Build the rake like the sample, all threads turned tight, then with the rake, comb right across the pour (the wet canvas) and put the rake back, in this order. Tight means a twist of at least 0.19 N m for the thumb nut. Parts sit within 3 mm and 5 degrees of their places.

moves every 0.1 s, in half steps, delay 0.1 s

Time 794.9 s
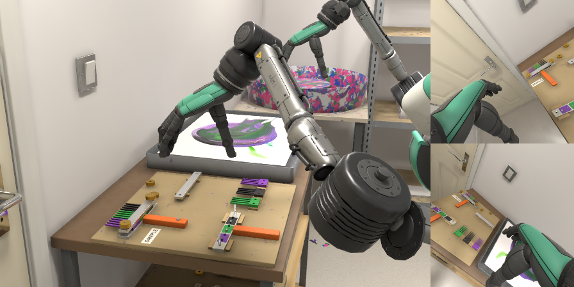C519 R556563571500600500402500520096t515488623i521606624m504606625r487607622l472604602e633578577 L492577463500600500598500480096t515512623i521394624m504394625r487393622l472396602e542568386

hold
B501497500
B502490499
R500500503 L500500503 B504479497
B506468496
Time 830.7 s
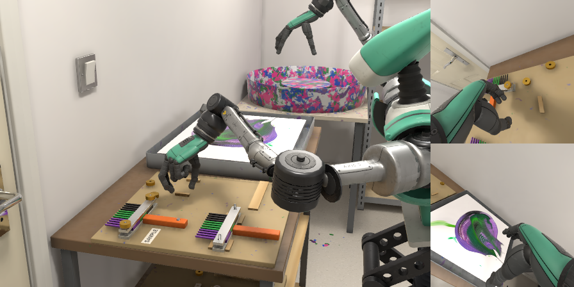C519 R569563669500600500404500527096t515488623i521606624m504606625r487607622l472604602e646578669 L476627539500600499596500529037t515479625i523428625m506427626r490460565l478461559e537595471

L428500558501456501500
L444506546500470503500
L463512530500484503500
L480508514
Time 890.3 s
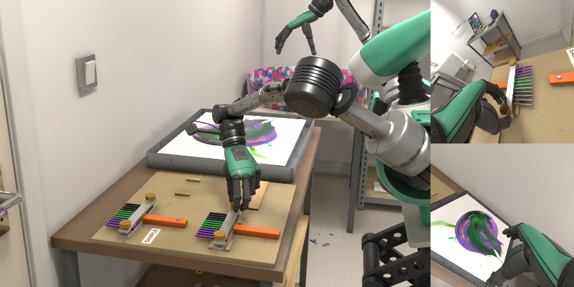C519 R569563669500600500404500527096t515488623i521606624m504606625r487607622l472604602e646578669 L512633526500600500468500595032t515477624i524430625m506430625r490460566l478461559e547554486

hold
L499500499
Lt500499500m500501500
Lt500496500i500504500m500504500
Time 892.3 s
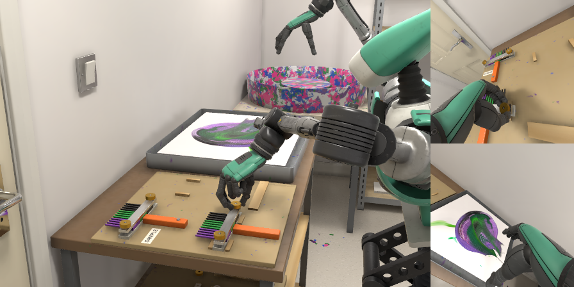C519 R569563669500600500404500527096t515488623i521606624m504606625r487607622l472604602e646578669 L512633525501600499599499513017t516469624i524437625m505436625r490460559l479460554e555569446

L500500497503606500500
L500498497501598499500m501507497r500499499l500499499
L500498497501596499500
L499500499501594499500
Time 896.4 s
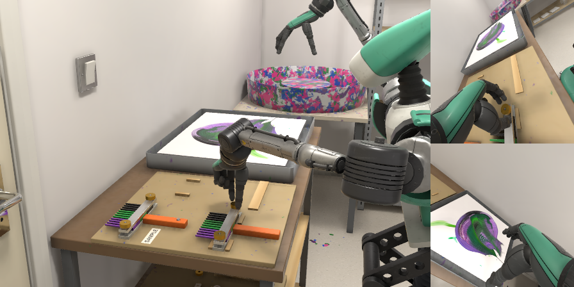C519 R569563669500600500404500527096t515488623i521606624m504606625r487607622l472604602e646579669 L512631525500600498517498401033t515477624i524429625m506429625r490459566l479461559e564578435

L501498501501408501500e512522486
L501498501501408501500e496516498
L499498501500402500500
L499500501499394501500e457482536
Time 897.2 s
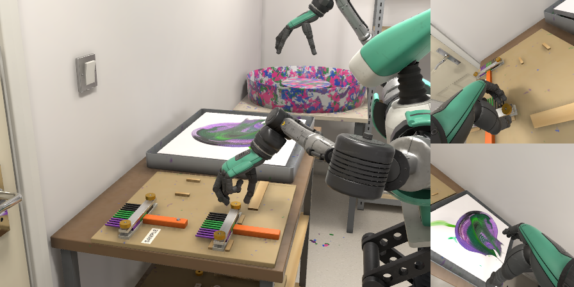C519 R569563669500600500404500527096t515488623i521606624m504606625r487607622l472604602e646579669 L512631525500600501600500505033t515477624i524429625m506429625r490459566l479461560e556576442

L499498501497380500500e447458609
L500500500497380500500e465448608
L501506499499380499500e479448603
L500506500499382499500e487462590
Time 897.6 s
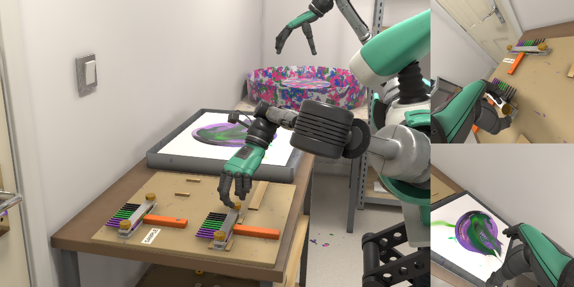C519 R569563669500600500404500527096t515488623i521606624m504606625r487607622l472604602e646579669 L512631526500600501561499579033t515477624i524429625m506429625r490459566l479461560e546566464

L500506500499400499500e491478569
L499506499499420499500e495486552
L501506499500430500500e506472547
L501504499500444500500e519454554
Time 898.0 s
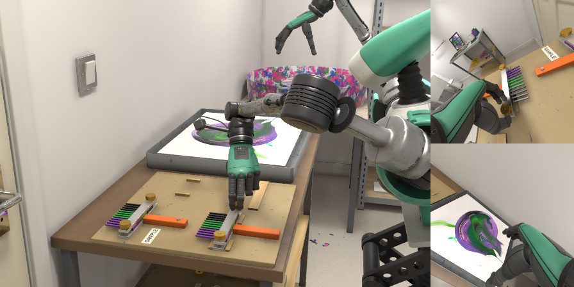C519 R569563669500600500404500527096t515488623i521606624m504606625r487607622l472604602e646579669 L512633526500600500493500600033t515477624i524429625m506429625r490459566l479461560e544560479

L500498500500472500500
L499496501500492500500
hold
hold
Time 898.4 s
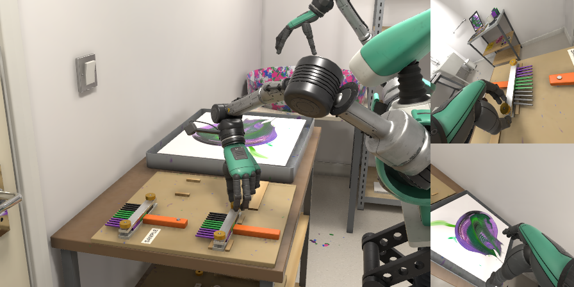C519 R569563669500600500404500527096t515488623i521606624m504606625r487607622l472604602e646579669 L512633526500600500468500595033t515477624i524429625m506429625r490459566l479461560e547554486

L501500499500502500500t500495500i500504500m500504500
L501500499i500509500m500509500
Lm500504500
Lt500496500i500504500m500504500
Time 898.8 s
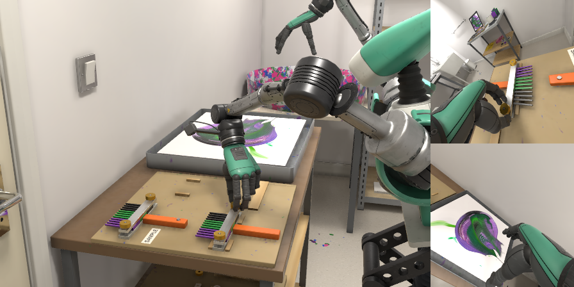C519 R569563669500600500404500527096t515488623i521606624m504606625r487607622l472604602e646579669 L512633526500600500468500595026t515474624i524433625m506433625r490459566l479461560e547554485

Lt500496500i500502500m500500501
L500500500500508500500t500501500i500499500
L500500500500546500500t500495499i499502500m500502499r500500499l500500499e511484492
L501500499500588500500t501490497i499505499m500505497r500500497l500500497
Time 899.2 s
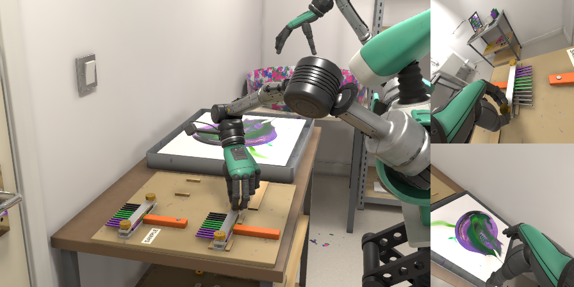C519 R569563669500600500404500527096t515488623i521606624m504606625r487607622l472604602e646579669 L512633526500600500470500595021t515472625i524437625m506435626r490459566l479461560e547554485

L504498499500610500500t501485496i499507498m499507497e517490445
L504498499499616499500t500484495r500500497l501500497e506518417
L503500497499616499500t499484495i499508498m500507498r500500497l501499498e506536400
L503500497501616499500m500507498l501499498e512552386
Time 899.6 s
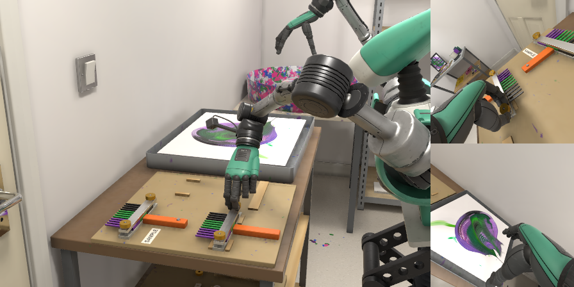C519 R569563669500600500404500527096t515488623i521606624m504606625r487607622l472604602e646579669 L512633526500600500540500592017t517470624i524438625m506437625r490459563l479461557e549553475

L504500499501616499500r500500497l500500498e522566379
L504498499503616500500l500500498e537578376
L504500499501616501500t498485495i499509497r500499497l500500498
L503500497501614501500
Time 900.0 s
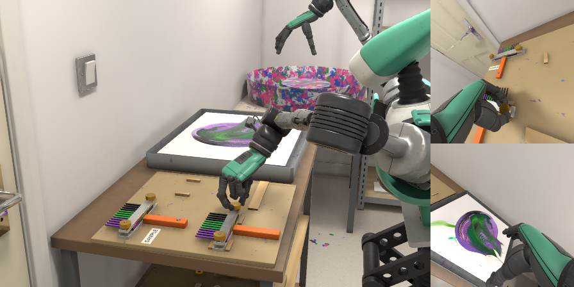C519 R569563669500600500404500527096t515488623i521606624m504606625r487607622l472604602e646579669 L512633525501600500595499532017t516469624i524438625m506436625r490460560l479460554e553566451

L503500497500612500500r500499498l500499498e563562415
L503500497501608499500
L502500496503602500500
L500498497503596500500r499499499l500499499
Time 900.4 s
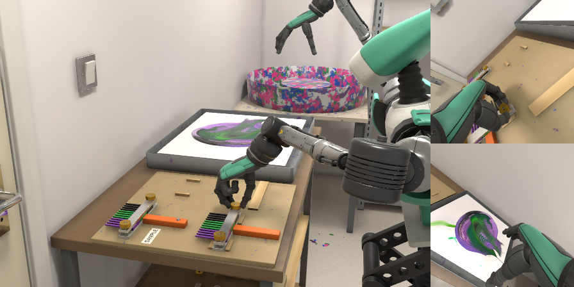C519 R569563669500600500404500527096t515488623i521606624m504606625r487607622l472604602e646578669 L512633525500600498588499453017t515469624i524439625m506436625r490459557l479459552e565578434

L499498496501594499500
L497500497501594499500
L499500499501596499500e470512518
L499500499501602499500
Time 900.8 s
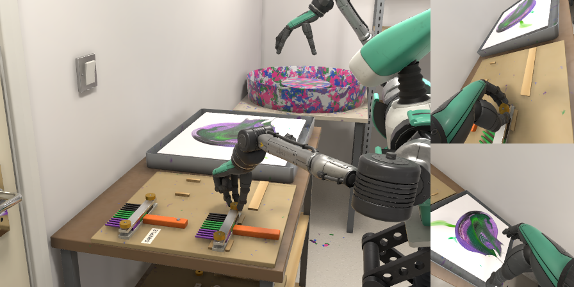C519 R569563669500600500404500527096t515488623i521606624m504606625r487607622l472604602e646579669 L512633525499600499538499408017t515469624i524439625m506436625r490458556l478458551e566583432

L499500499502610496500
L497500500500614497500
L499500501500616497500e430490578
L499500501500616497500
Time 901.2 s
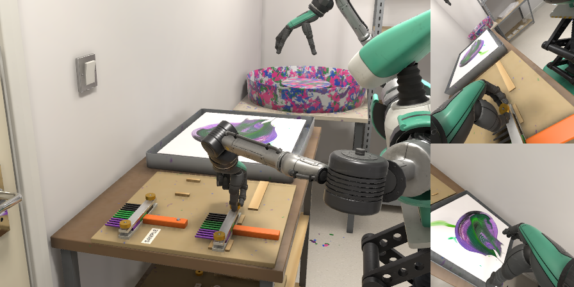C519 R569563669500600500404500527096t515488623i521606624m504606625r487607622l472604602e645579669 L512633524499600499463499407017t515470624i524439625m506437625r490458556l478458551e555584441

L499500501500618497500t501484495r500499499e439494592
L500500503500616497500e447488595
L500500503499616499500
L500500503499616499500e470490579
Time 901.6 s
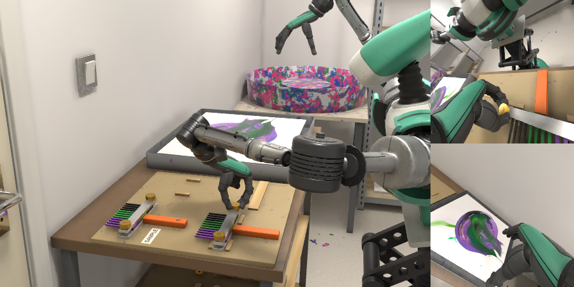C519 R569563669500600500404500527096t515488623i521606624m504606625r487607622l472604602e646579669 L512633524499600501406500465017t515470624i524440625m506437625r490457556l478458551e543582459

L501500501499616499500e479480570
L503498503499616499500e490462559
L503498503497612500500e499452548
L501498501497574500500
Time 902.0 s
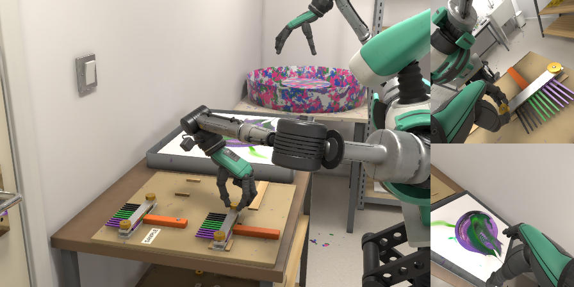C519 R569563669500600500404500527096t515488623i521606624m504606625r487607622l472604602e646579669 L511633525500600501411499546017t515470624i524440625m506437625r490457556l478458551e539577473

L501498499499530499500
L501500499499506499500
hold
hold
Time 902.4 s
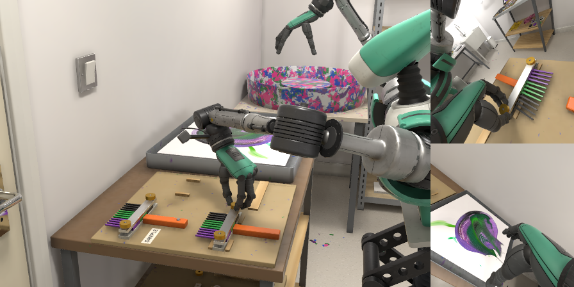C519 R569563669500600500404500527096t515488623i521606624m504606625r487607622l472604602e646579669 L512634525500600501431500573017t515470624i524440625m506437625r490457556l478458551e539573476

Rr500499500
Ri501500500m501500500r500482501l500495503
Ri502500500r501452490l503467506
Ri502500500m502500500r502438461l507440489
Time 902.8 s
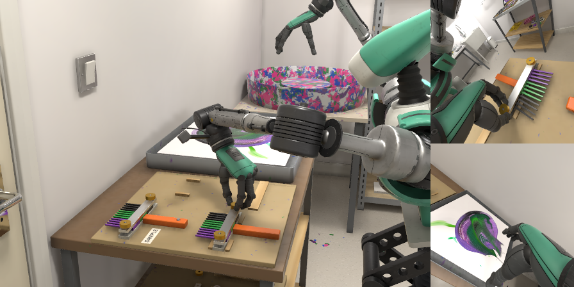C519 R569563669500600500404500527096t515488623i522605624m504606625r488595623l472601604e646579669 L512634525500600500431500573017t515470624i524440625m506437625r490457556l478458551e539573477

Rr502456449l507443460
Rl502471455
Rr501498481
Rl500501489
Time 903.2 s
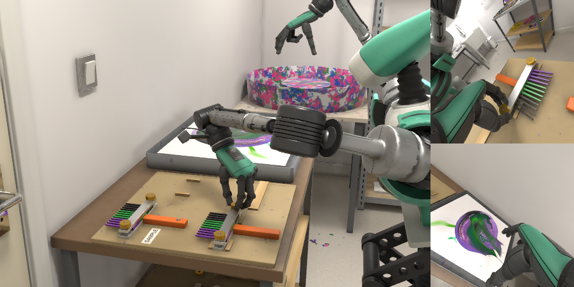C519 R569563669500600500404500527096t515488623i523606624m506606625r490540572l478538567e646579669 L512634525500600500431500573017t515470624i524440625m506437625r490457556l478458551e539573477

Rr500500495l501500495
R497498497
R489496488506498500500
R476494478513494499500
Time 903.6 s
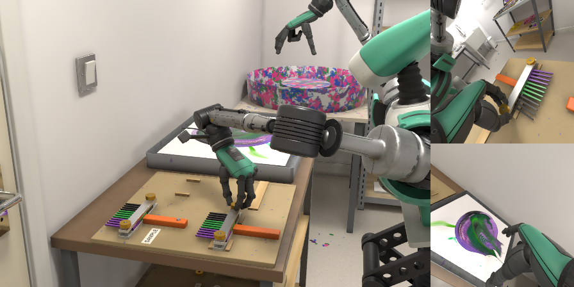C519 R568563669500600501404500527096t515488623i523606624m506606625r490540566l479539560e645579669 L512634525500600500431500573017t515470624i524440625m506437625r490457556l478458551e539573477

R461492465520490498500
R444490451524486496500 Lt501484495i498508497m500506498
R432492435530482496500
R421498418535478496500
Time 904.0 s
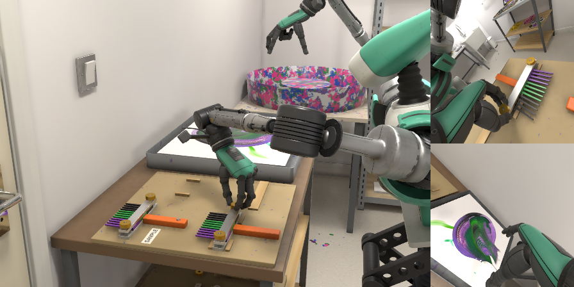C519 R559561661502599516402499519096t515488623i523606624m506606625r490540566l479539559e640573668 L512634525500600500431500573017t515470624i524440625m506437625r490457556l478458551e539573477

R414504399540472498500
R409514379542466498500
R408526361542460498500
R411538344542452498500
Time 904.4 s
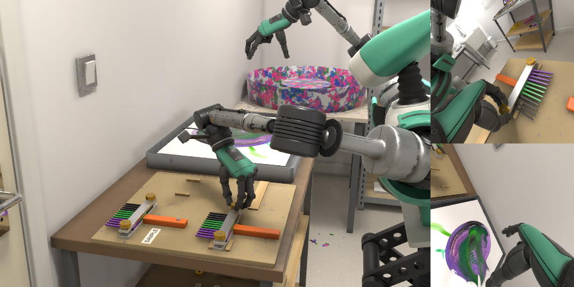C519 R540563640498590544400499497096t515488623i523606624m506606625r490540566l479539559e626563663 L512634525500600500431500573017t515470624i524440625m506437625r490457556l478458551e539573477

R420552327541446499500
R435564311537442501500
R453576298534438501500e395496431
R476584293530436502500e397508424
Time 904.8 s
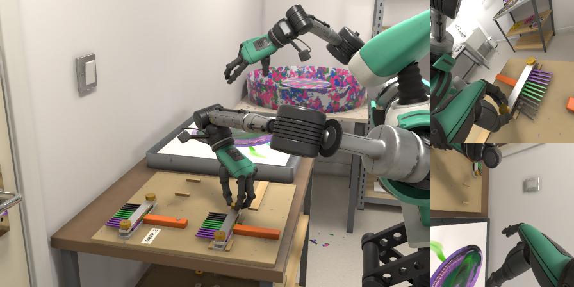C519 R522574604478574564409507460096t515488623i523606624m506606625r490540566l479539559e605557652 L512634525500600500431500573017t515470624i524440625m506437625r490457556l478458551e539573477

R500590292525434501500e406516419
R524592297520434500500e415522415
R544588306514434500500e427528418
R558580320506440500500e438532424
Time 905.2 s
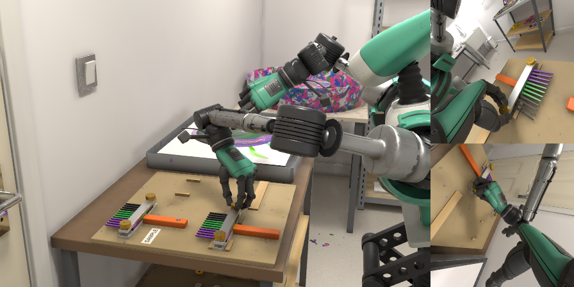C519 R522592561448562559436518425096t515488623i523606624m506606625r490540566l479539559e585559634 L512634525500600500431500573017t515470624i524440625m506437625r490457556l478458551e539573477

R561576339492454500500e446538424
R560568357479466498500e455544433
R553558377473476495500e463546441 Le500500500
R552542398475482494500
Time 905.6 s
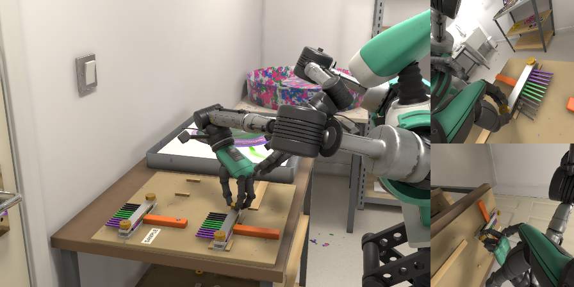C519 R533608527433565536463512408096t515488623i523606624m506606625r490540566l479539559e573566618 L512634525500600500431500573017t515470624i524440625m506437625r490457556l478458551e539573477

R546532420477486494500
R534520446485490495500
R519512471492494497500
R509504489
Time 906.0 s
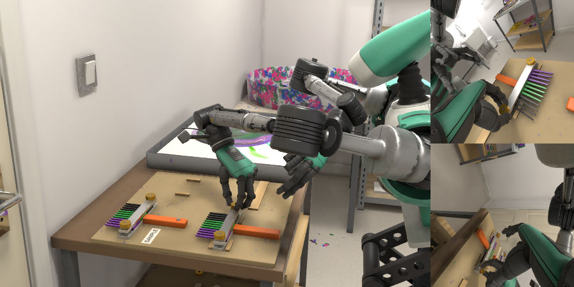C519 R541614511433572521471501404096t515488623i523606624m506606625r490540566l479539559e568573608 L512634525500600500431500573017t515470624i524440625m506437625r490457556l478458551e539573477

R503500497497498500500
hold
hold
R494510494501500501500t500503501i500494501m500497500e502492493
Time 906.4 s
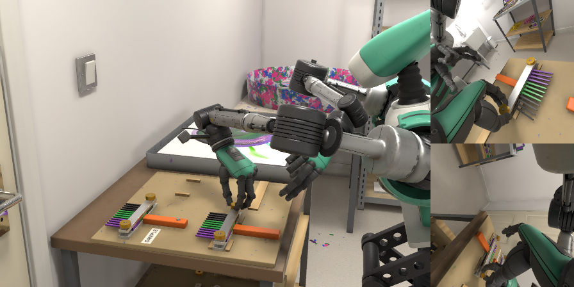C519 R542614510433572519472500404096t515488623i523606624m506606625r490540566l479539559e568574608 L512634525500600500431500573017t515470624i524440625m506437625r490457556l478458551e539573477

R490520487501500504500t500508501i500489501m500492500e500494483
R489526483501500504500t500512501i501486501m500488500e498500483
R489528483501500504500t500512500i501488500m500488500
R489528483501500504500t500511500i500489500m500488500 Lt501483495m500505498
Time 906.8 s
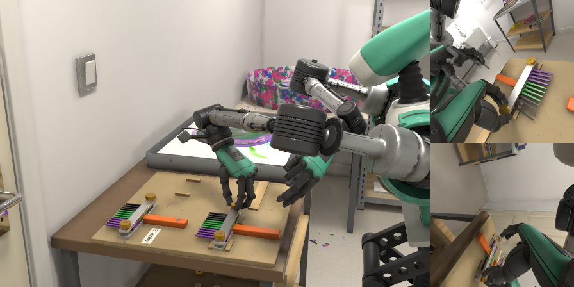C519 R539619508432570520472500404081t515498624i524592626m506596625r490540566l479539559e568573605 L512634525500600500431500573017t515470624i524440625m506437625r490457556l478458551e539573477

R488524481500500506500t500512500i500489500m500488500
R488526481501500507500t500514500i500488500m500488500e492526483
R489526483t500512500i500490500m500488500e489544483
R489526483501498504500t500510500i500495500m500493500e489554486
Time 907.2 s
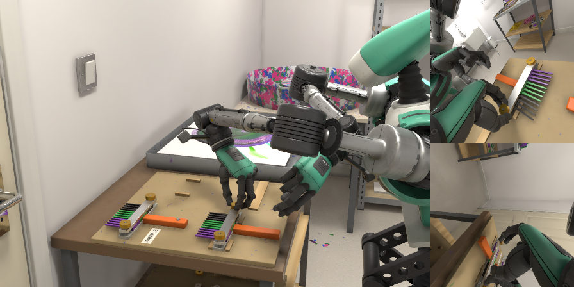C519 R537624504429567521472500404052t515513624i524578626m506581625r490540566l479539559e566577601 L512634525500600500431500573017t515470624i524440625m506437625r490457556l478458551e539573477

R489526483501498507500t500502500i500497500m500495500e492554486
R489526486t500502500m500497500e495552486
R492528489501500504500t500501500i500497500e496554490
R490530493t500510499i499494499m500495499r500500498l500500498e497556497
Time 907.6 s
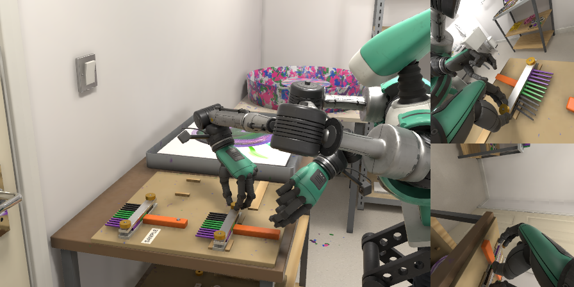C519 R534630501427565521473500404040t515518624i524573626m506574625r490540566l479539559e565588598 L512634525500600500431500573017t515470624i524440625m506437625r490457556l478458551e539573477

R490530498t500502500i500499500m500499500r500500501l501500500e500556500
R490528501t500499500i500502500r500500501l500500501e503554506
R490526501e504550507
R496518501t500498500e503532506
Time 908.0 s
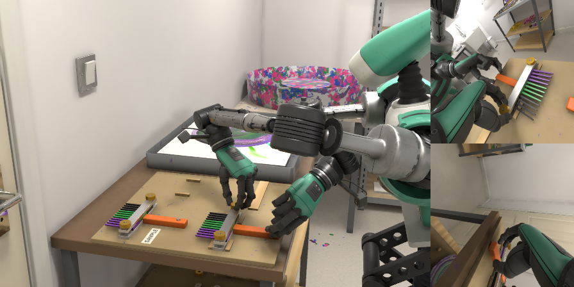C519 R532636500426564521473500404036t515521624i524572625m506573625r490540566l479539560e564599598 L512634525500600500431500573017t515470624i524440625m506437625r490457556l478458551e539573477

hold
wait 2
R500498500
hold
hold
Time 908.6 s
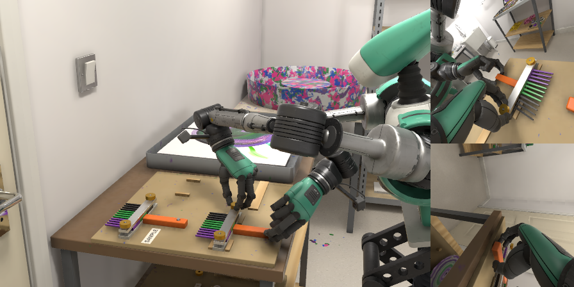C519 R531638501426564521473500404038t515520624i524573625m506573625r490540566l478539560e565603598 L512634525500600500431500573017t515470624i524440625m506437625r490457556l478458551e539573477

R501498499
hold
Lm500504499
R500498500
Rt500503500i500497500m500497500
R500500500t500508500i500492500m500492500
Rt500512500i500488500m500488500
R501502499t500511500i500489500m500490500
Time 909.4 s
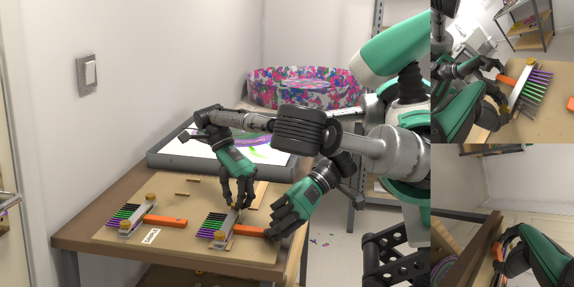C519 R531638501426564521473500404031t515523624i524570625m506570625r490540566l478539560e565603598 L512634525500600500431500573017t515470624i524440625m506437625r490457556l478458551e539573477

Rt500505499i499497499m500499499r500500499l501500499
Rt502514494i498493496m500496496r500500497l501500497
Rt503526488i498487494m500490493
R501500501t504528488i498485495m500488494r500500497l501500497
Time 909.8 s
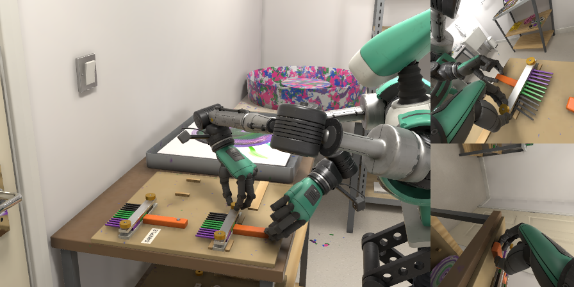C519 R531638500426564521473500404019t515531624i523566625m506563625r490540565l479539559e565603598 L512634525500600500431500573017t515470624i524440625m506437625r490457556l478458551e539573477

Rt504529488i498482495m499485494r500500497l501500497
Rt504528488
Ri498482494m499484493r500500497l500500498
Rr500500497l500500498 Lt501487496i499506498m500503499
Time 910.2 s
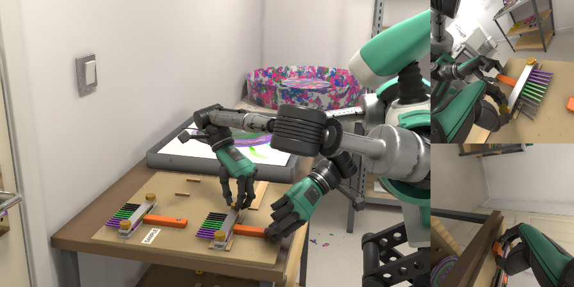C519 R531638500426564521473500404017t514532623i523565625m506563625r490540561l479539555e565604598 L512634525500600500431500573017t515470624i524440625m506437625r490457556l478458551e539573477

Lt500496499i500502499m500501500
Rr500501498l500501498 L501498499500502500500t500501500i500499500m500499500
L500492500t500501500i500499500
L500488500500492500500t500501500i500498500m500498500e503488500
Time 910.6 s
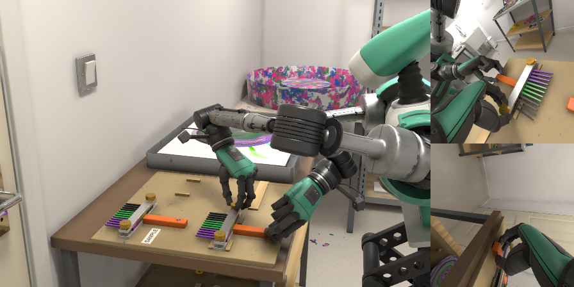C519 R531638500426564521473500404017t514532623i523565625m506563625r490540559l479540553e565604598 L512634525500600500432500573019t515472624i524439625m506436626r490457556l478458551e539573477

Rr500501499l500501499 L503488500501452501500t500502500i500497500m500497500e503490492
L503490500500410503500t500505500i500493500m500494500r500501501l500501501e505500476
L503494497500388500500t500504500i500493501r500501502e507506458
Rr499501499l500501499 L503498497500384500500i500494501r500502506l501502505
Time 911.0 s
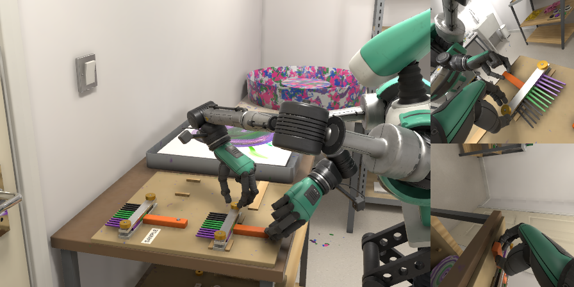C519 R531638501426564521473500404017t514532623i523565625m506563625r490541557l478541552e565604598 L512631525499600500412499548025t515474624i524436625m506433625r490457556l478458551e540572475

L503498500500384500500r500501504l501501504e521508430
L504500502501386501500l501501506
Rr500502499 L503498500501386501500r500502503
Rt504522492i498487496m499488495 L503500500503384500500r500502503l500501504
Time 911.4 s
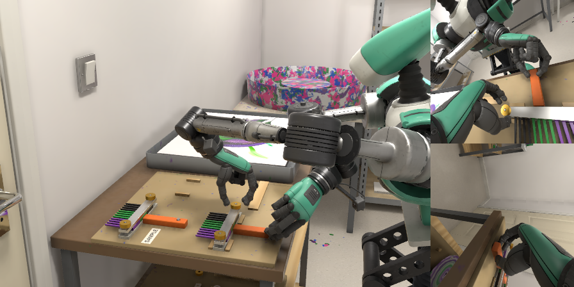C519 R531638501426564521473500404017t514532623i523565625m506563625r490542556l478542551e565603598 L512631525499600499405499467032t515477624i524430626m506429626r490459561l479460556e544573461

L501498501503384500500r500501503l500500502
Rt505526490i498485495m500486494 L501498501501384501500r500500502
Rt505529487i498483494m500485493 L503498503501384501500
L503498503501386501500r500499501
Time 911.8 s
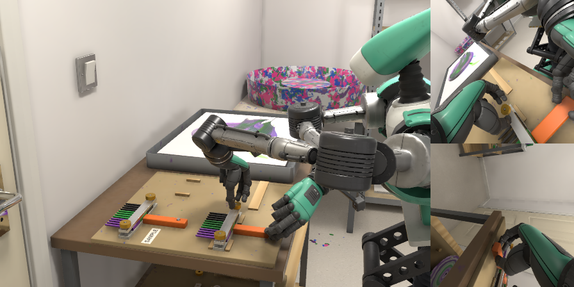C519 R531638500426564521473500404017t514532623i523565625m506563625r490543556l478542551e565603598 L512631525500600499461499408032t515477624i524430626m506429626r490461564l478461560e555577443

L503498503503394500500r500499501
L500498503501402501500
L500498503501408501500e524514479
L500498503501408501500
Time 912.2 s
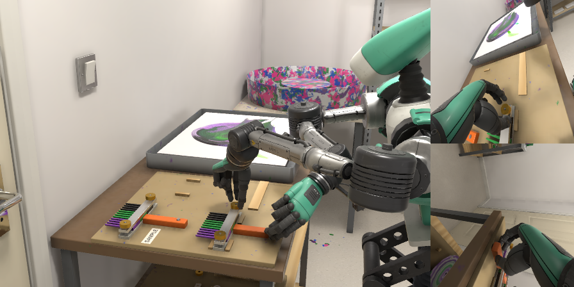C519 R531638501426564521473500404017t514532623i523565625m506563625r490543556l478542551e565603598 L513631525501600499536499407032t515477624i524430626m506429626r490460566l478461560e566580432

L501500501500406500500e491504505
L500498503499400501500
Rt505525490i499485495m499486493 L499500501499394501500
Rt504521493i499487496m499488495 L497498500499390501500
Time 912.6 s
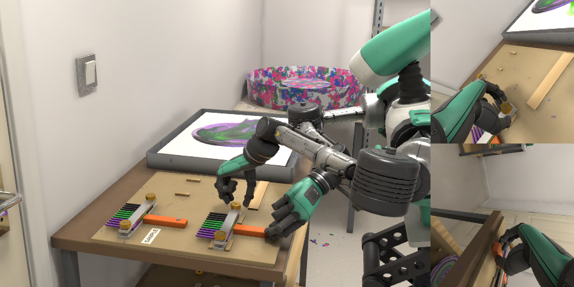C519 R531638501426564521473500404017t514532623i523565625m506563625r490543556l478542551e565603598 L513631525501600500587499451032t515477624i524430626m506429626r490460566l478461560e565580433

Rt505524490i499486495m499487493 L497500500500386500500
Rt505527489i498484495m499485493 L499500501497384500500e431450599
Rt506529487i498483494 L499500501497384500500e441446609
L500500500497384500500
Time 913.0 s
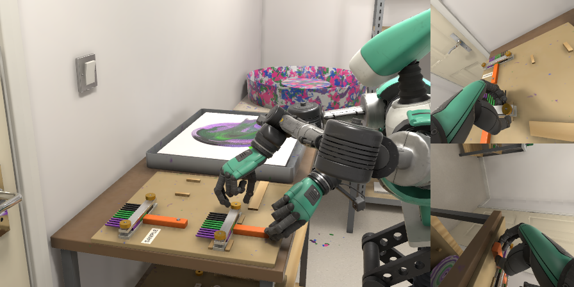C519 R531638500426564521473500404017t514532623i524565625m506563624r490543556l478542551e565603598 L512631525500600501596499529032t515477624i524430626m506429626r490460566l478461560e553571448

L500498500497384500500e461468604
L503500500497384497500e475462599
L501498501499388499500e487464585
Rt505526489i498484495m500486493 L501498501499426499500
